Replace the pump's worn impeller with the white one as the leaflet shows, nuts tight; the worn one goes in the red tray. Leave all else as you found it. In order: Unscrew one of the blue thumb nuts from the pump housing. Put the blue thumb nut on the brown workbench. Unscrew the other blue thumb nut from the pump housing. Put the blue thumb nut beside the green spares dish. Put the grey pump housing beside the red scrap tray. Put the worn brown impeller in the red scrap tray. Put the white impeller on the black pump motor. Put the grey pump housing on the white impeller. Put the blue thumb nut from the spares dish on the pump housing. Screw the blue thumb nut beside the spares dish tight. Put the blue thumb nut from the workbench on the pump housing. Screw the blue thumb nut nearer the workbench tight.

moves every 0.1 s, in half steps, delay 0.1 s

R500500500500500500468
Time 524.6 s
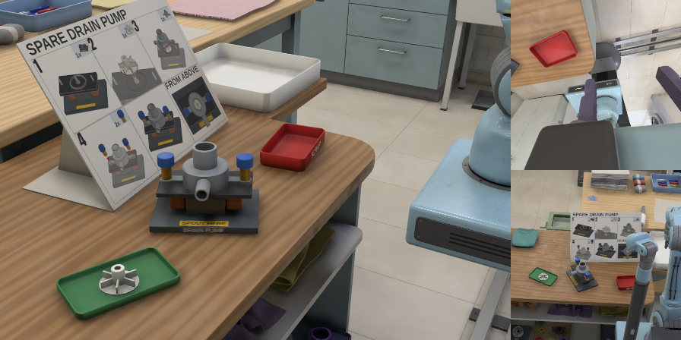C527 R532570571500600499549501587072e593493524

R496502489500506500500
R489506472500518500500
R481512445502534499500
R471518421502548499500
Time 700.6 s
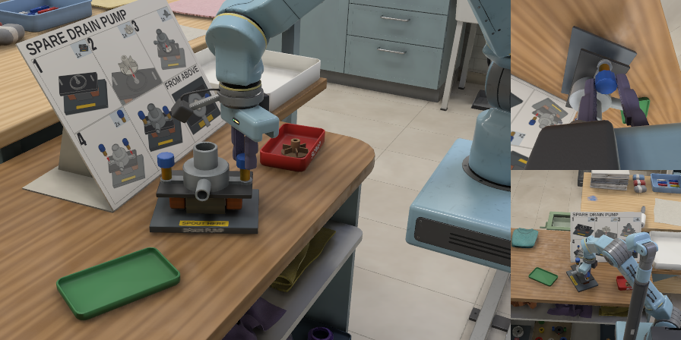C527 R494612477500600500553500415025e563517471

R500500500502504499515
hold
hold
hold
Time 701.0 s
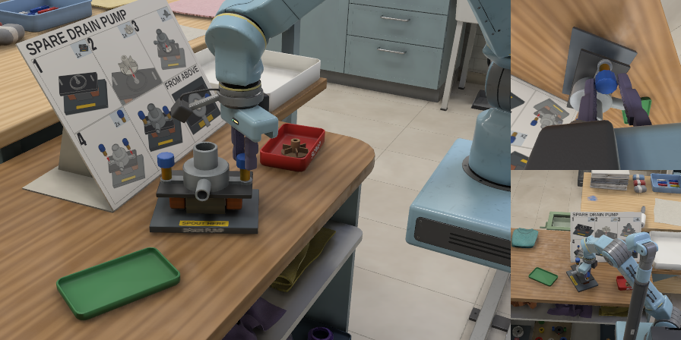C527 R494612477500600500552500414027e563517471

R500498500
R501486502
R499468504498500501520
R497440505
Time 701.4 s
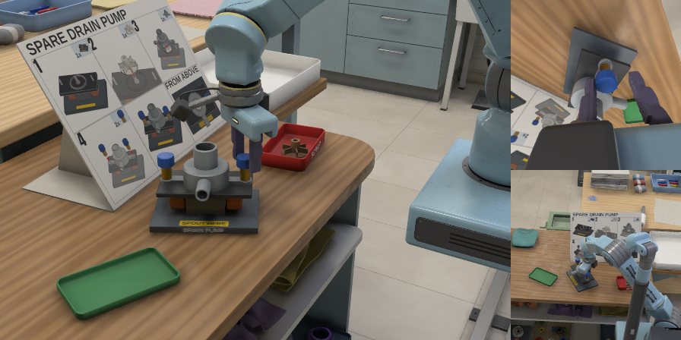C527 R494611477500600501551501414040e563517471

R497420503
R500410500
R500416500
R498436501
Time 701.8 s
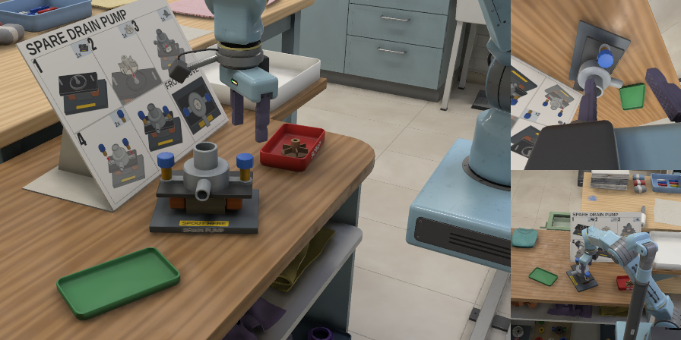C527 R494595478500600500551500414060e569511475

R498458501
R498482501
R500496500
hold
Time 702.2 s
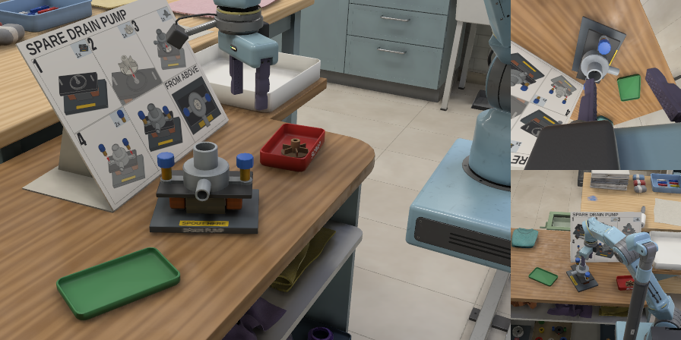C527 R494585478500600500551500414060e572508477

hold
hold
hold
hold
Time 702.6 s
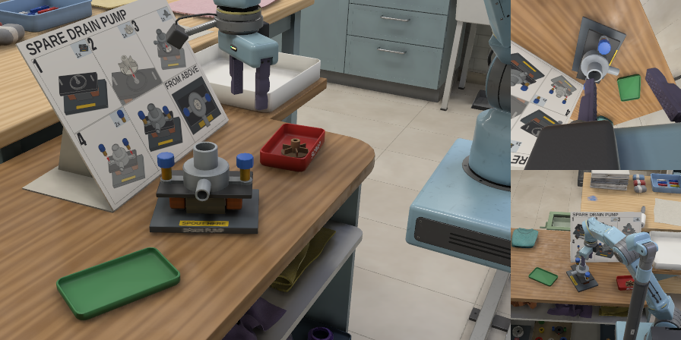C527 R494585478500600500551500414060e572508477

hold
hold
hold
hold
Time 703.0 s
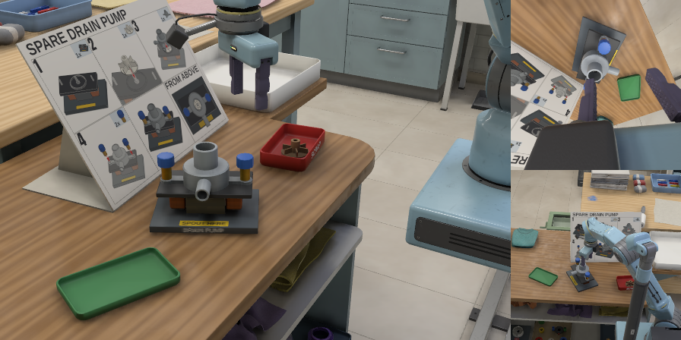C527 R494585478500600500551500414060e572508477

done
